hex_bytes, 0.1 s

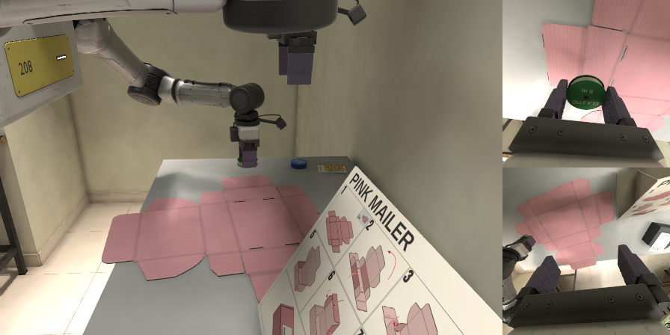R 75 99 672, 0 100 0, 7 0 -100, 94. L -11 384 986, 0 100 0, 15 0 -99, 57. Base. Camera 483, 0 38 92, 100 0 0

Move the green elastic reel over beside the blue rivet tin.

8008008008008008000008008008008008008007517FF86E7E9
